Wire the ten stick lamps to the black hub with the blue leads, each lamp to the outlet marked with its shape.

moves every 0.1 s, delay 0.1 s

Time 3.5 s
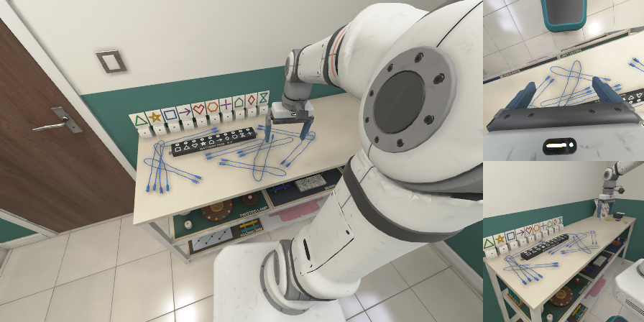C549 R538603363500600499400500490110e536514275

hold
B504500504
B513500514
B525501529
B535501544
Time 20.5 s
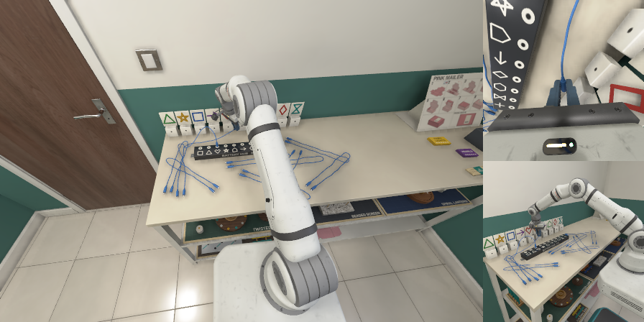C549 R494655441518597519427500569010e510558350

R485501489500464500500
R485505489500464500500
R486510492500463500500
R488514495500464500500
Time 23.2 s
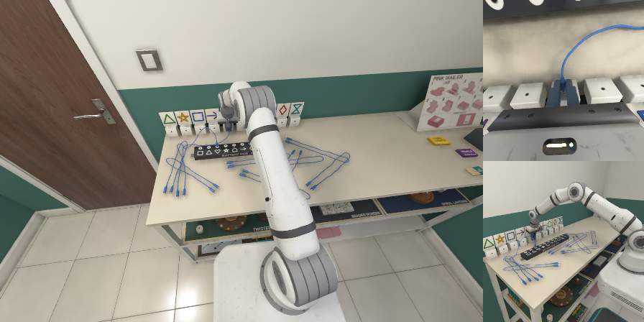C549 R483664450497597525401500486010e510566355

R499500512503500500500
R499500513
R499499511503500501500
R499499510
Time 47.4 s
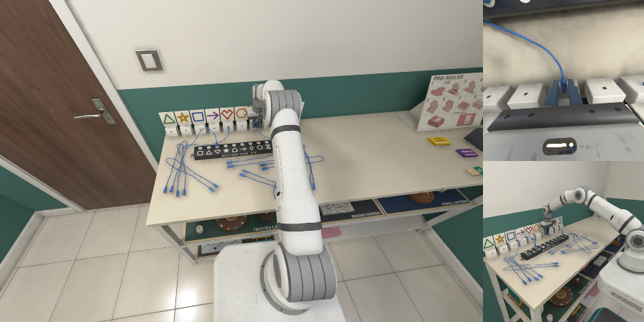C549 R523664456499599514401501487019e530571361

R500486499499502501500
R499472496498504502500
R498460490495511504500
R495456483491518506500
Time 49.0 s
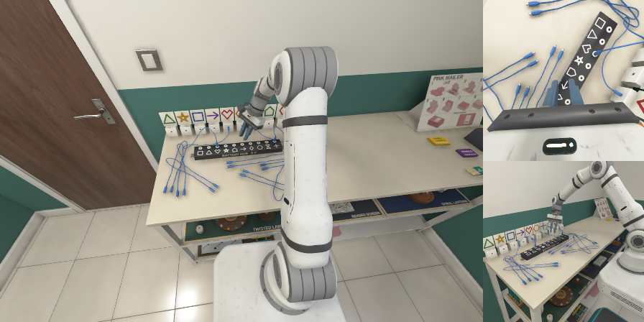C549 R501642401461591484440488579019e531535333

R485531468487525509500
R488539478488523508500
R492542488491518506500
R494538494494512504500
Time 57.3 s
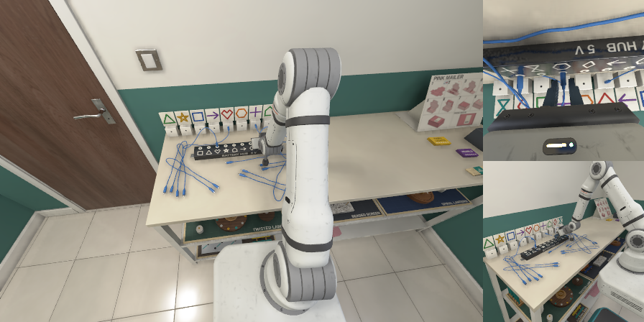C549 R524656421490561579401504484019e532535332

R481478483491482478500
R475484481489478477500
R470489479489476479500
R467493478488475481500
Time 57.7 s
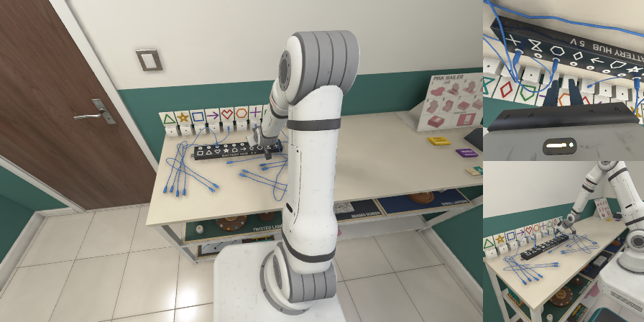C549 R516648414490573568414528457019e529527321

R471496481489478485500
R480499487492484490500
R487500491495489494500
R488500493496491496500
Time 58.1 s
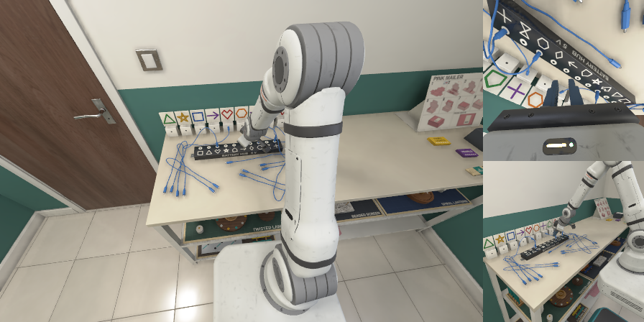C549 R507646408488582556434535434019e527525317

R488500493496491497500
R489500493496491497500
R488501492495489496500
R480502487492482494500
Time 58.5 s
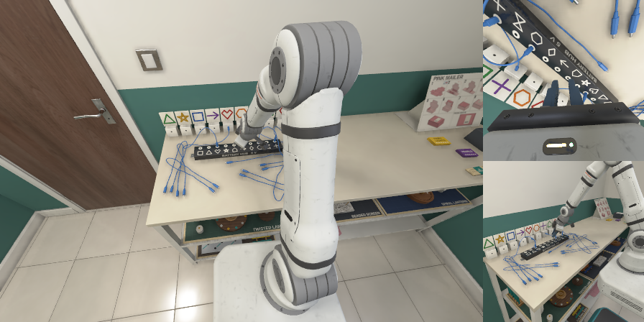C549 R502646405486586549446535423019e525525316

R473505483488475493500
R472508481486471493500
R476512483485470495500
R481518487484470498500
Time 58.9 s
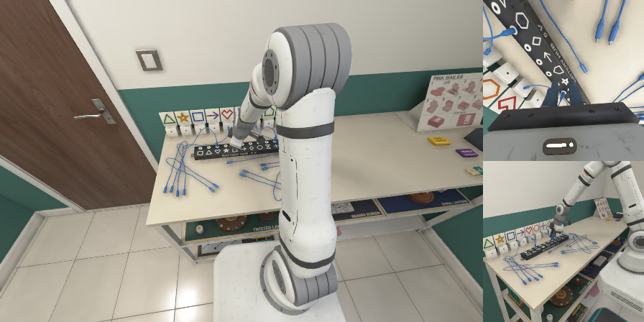C549 R492649398481594528479524405019e522527319

R486525491484472500500
R492531495485477502500
R496532497488483503500
R499521498493491502500
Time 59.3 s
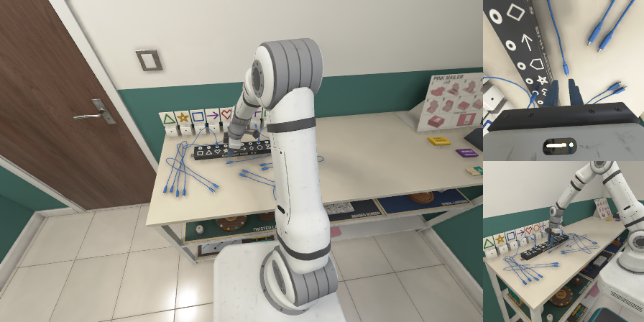C549 R487659394476597500514503401019e519537333

hold
R500499499
hold
R500500501
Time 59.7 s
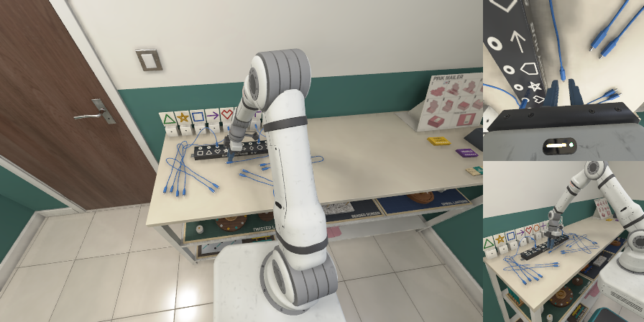C549 R487663394475597495519499402019e519539335

R500502501
R500505500500499500500
R500511500500498500500
R499517500
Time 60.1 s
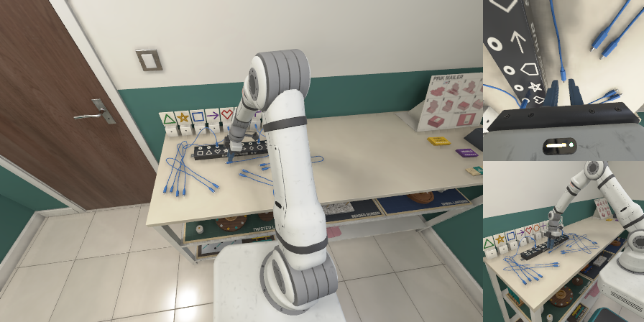C549 R487664394475597494520499402019e519540336

R500518500500499500500
R500515500
R500510500
R500508500
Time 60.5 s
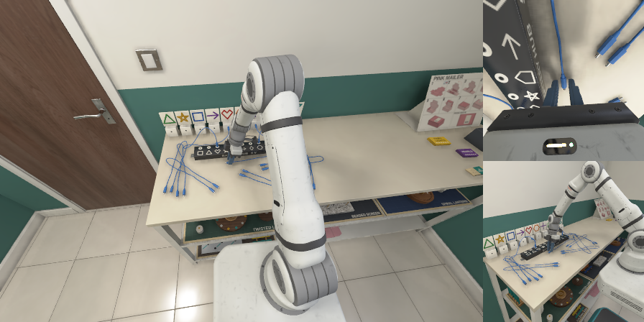C549 R487671394475597494521499402019e518543339

R500505500
R500503500501500500481
hold
R500503500500500500500
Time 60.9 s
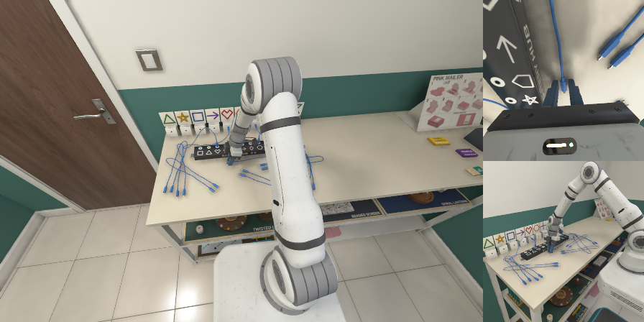C549 R487672395475597495521500402019e517543340

hold
hold
hold
hold
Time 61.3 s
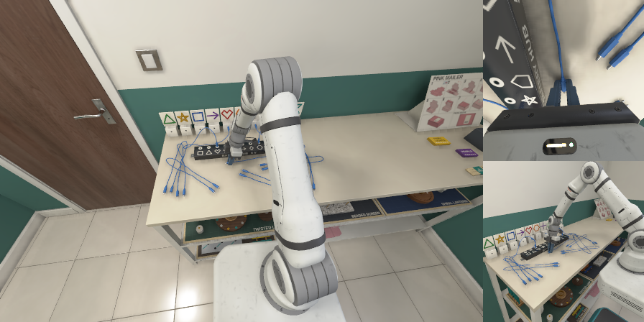C549 R487672394475597494521499402010e517543340

hold
R500489502
R500474502500501500500
R501454502500506500500
R502444501500512500500
R503440506500519500500
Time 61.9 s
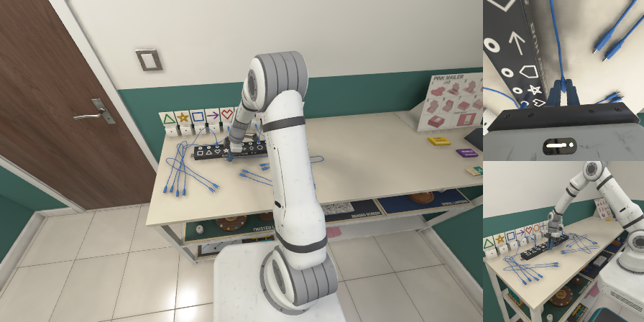C549 R487659395475597496516500401010e520536331

R505444512500523500500
R508452520500527500500
R512463527500529500500
R514474533500531501500
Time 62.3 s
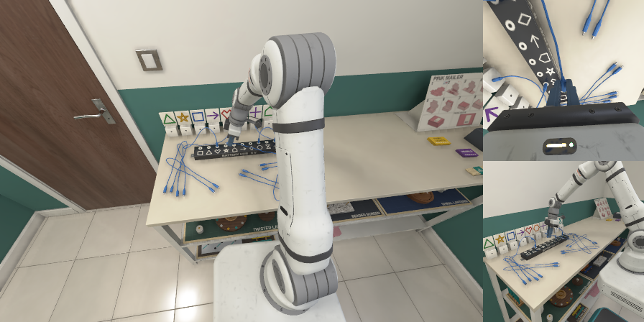C549 R489640399475597503488500401010e523530324

R516484538500531500500
R517494540500531500500
R517501541500531500500
R517510541500531500500
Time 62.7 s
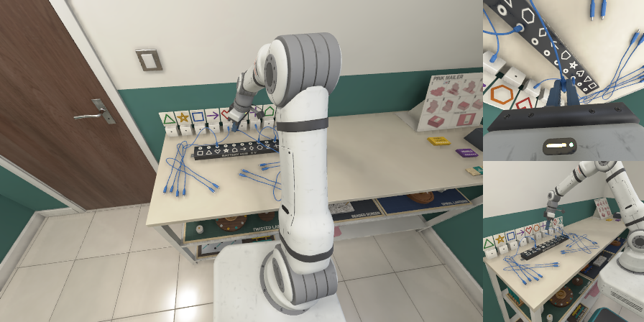C549 R496633416479597514443500418010e525532328

R516518540500531500500
R514528536501530500500
R512535532501530500500
R510543527501528500500
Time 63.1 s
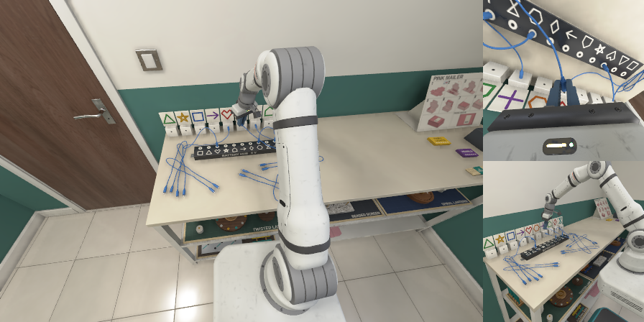C549 R502641431487597522414500449010e524541339

R507549523500527500500
R503548521500523500500
R500540521501518500500
R498524518501510500500
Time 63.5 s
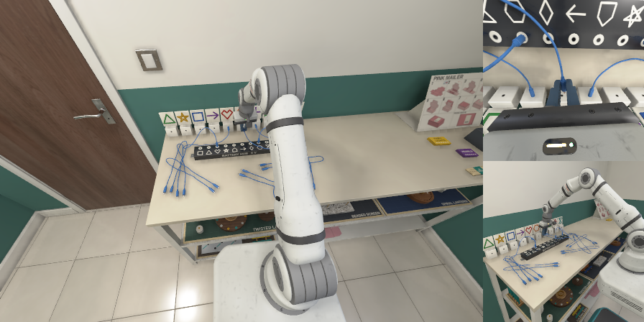C549 R504660441495597525402500481010e521554350

R498509515
R499499509
hold
R500499500
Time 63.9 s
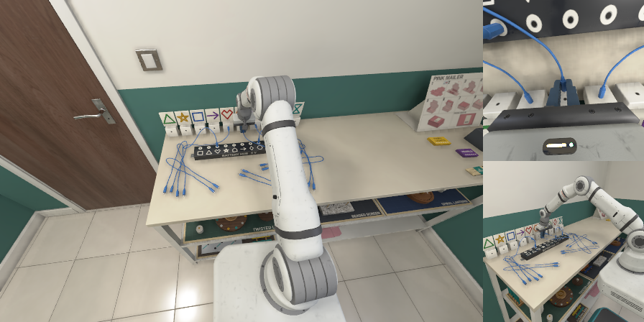C549 R504664446497597526401500487010e521558353

hold
hold
R499500506
R498500512
R498500513
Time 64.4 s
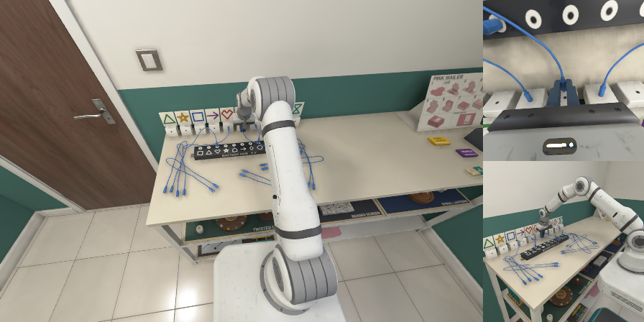C549 R503664448497597526401500487010e521560354

R499500509
R500499506
R499499506
R499500508
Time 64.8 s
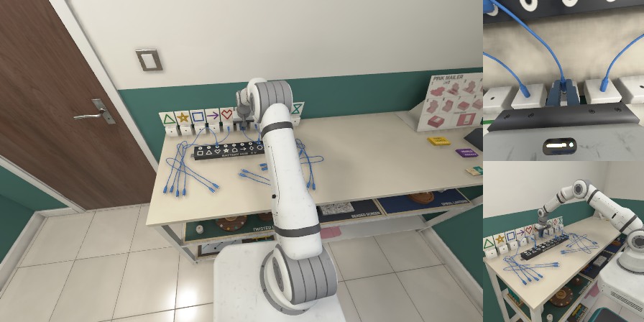C549 R503664451497597526401500487010e520563356

R499499510501500500500
R498499512503500501500
R498499514
R498499513
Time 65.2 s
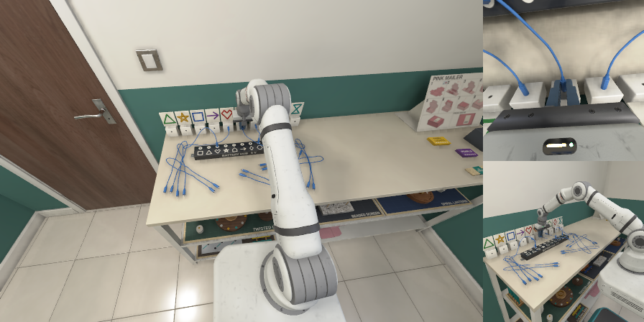C549 R503664454496597525401500487011e520565358

R499499509503500500500
hold
hold
R499499504502500500500
R500499499501500500500
